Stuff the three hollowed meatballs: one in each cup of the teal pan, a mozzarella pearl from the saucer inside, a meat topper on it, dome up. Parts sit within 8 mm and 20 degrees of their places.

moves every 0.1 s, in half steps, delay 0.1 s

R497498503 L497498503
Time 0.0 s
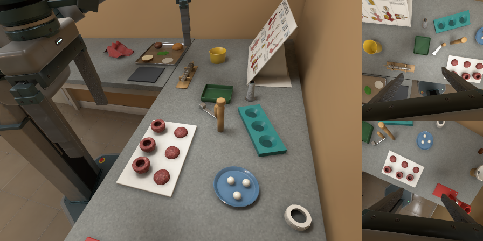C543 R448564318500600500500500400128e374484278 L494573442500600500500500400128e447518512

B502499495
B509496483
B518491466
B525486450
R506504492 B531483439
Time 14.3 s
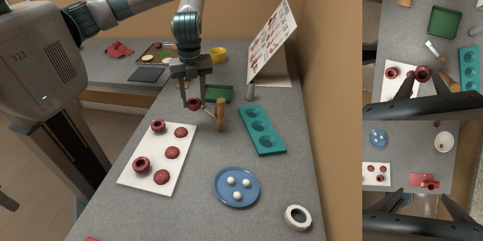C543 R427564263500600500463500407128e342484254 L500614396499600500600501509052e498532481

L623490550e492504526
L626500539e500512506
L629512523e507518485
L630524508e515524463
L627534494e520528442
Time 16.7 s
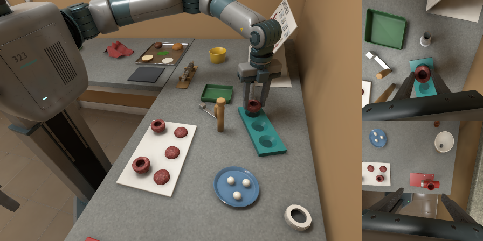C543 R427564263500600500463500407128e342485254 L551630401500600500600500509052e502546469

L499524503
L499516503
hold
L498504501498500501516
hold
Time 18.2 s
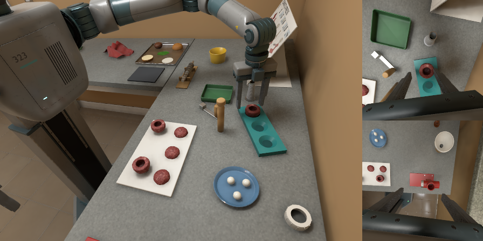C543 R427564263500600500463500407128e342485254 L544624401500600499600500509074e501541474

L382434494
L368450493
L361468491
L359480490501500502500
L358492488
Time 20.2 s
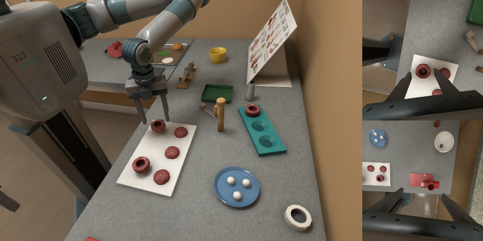C543 R427564263500600500463500407128e342484254 L459627388500600500600500509074e503538457

hold
L500512500
L500524500
L500532500
L500530500
L500524500
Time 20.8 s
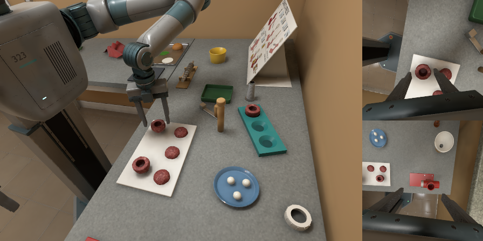C543 R427564263500600500463500407128e342485254 L459631387500600500600500509074e503542456

L498518501
L498510501499500498500
hold
L499500503
hold
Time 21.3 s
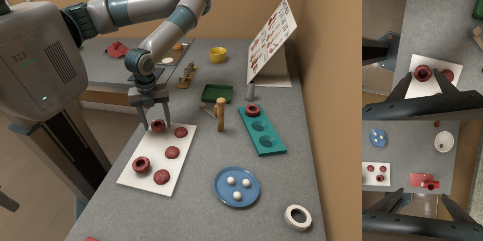C543 R426564263500600500463500407128e342485254 L459634387500600500600500509074e503544456

hold
L501500502500500500475
hold
hold
hold
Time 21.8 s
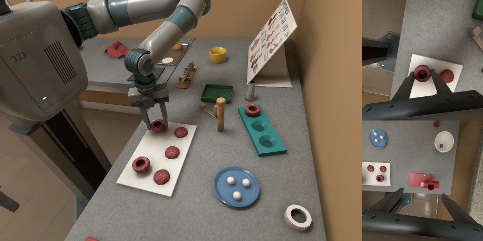C543 R426564263500600500463500407128e342485254 L459634387500600500600500509053e503544456

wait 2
L499498503500500500496
L499496503e499492498
L503482501e497484499
L509466497e497470503
L530446488e496460512
L556436478e494456515
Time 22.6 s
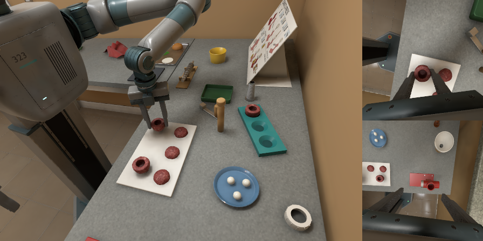C543 R426564263500600500463500407128e342485254 L461630386500600500600500509053e503539456

L587438465500498500500e494460515
L610446456500496500500e496466512
L622458449e497478497
L628464447499496498500e499486492
L630472447499496498500e501494478
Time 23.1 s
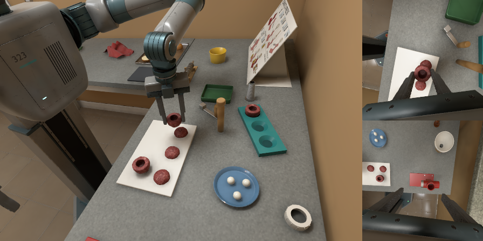C543 R427564263500600500463500407128e342484254 L483619377499600501599501511053e502533457

L631478450499496498500e502504470
L633486452499496498500e503510465
L635492455499496498500e503514459
L637500463499494496500e503516453
L640504470
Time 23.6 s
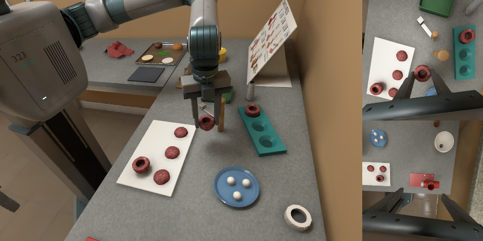C543 R427564263500600500463500407128e342484254 L511616367499600501599501514053e503534450

L641508481499496496500
L642510489499496498500
L642514495499496498500
L638520501499496498500
L621530502
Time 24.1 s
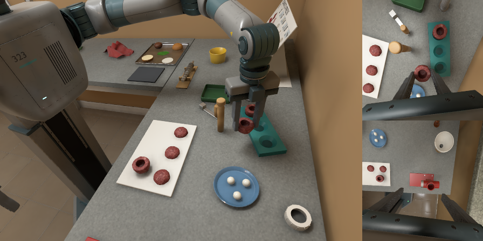C543 R427564263500600500463500407128e342484254 L540619363498600500599502517053e503540439

L601538503
L567542504
L537538504501500496500
L514530504
L503520503
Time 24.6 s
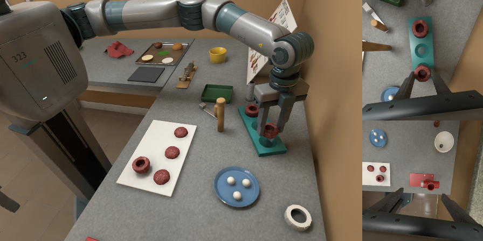C543 R427564263500600500463500407128e342484254 L555626364499600500598500517053e502547430

hold
hold
hold
hold
L499510503
L498522501
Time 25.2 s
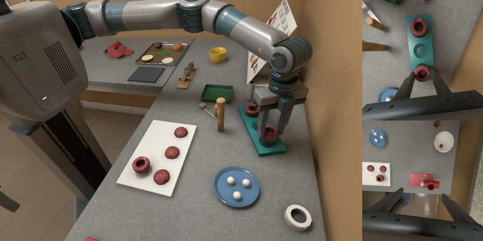C543 R427564263500600500463500407128e342484254 L555628363500600500598500517053e502548429

L498532501
L498530501
L499524503
L499516503
L499508503
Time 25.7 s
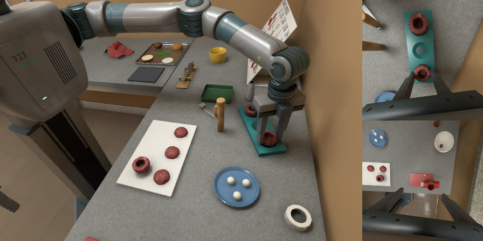C543 R427564263500600500463500407128e342484254 L555634363500600500598500517053e501552428

L499504503499500498515
hold
hold
hold
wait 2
L494482502
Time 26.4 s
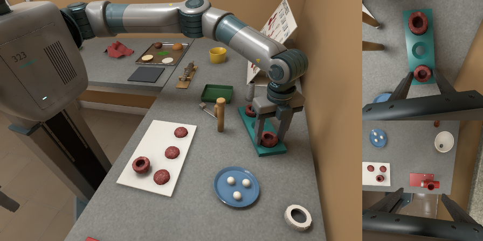C543 R427564263500600500463500407128e342484254 L555635363501600500598499517068e501552429

L485466501
L463450496
L438444492500500500506
L408450485
L386456482e503454533
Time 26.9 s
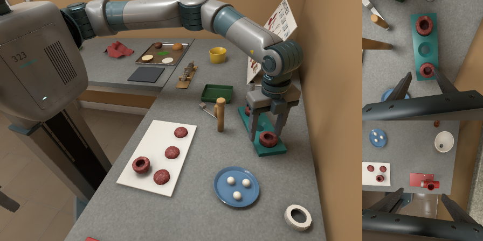C543 R427564263500600500463500407128e342484254 L547626361501600500598499517074e502546434

L370470479
L365478477
L363486478
L363488478499500504500
L361490476
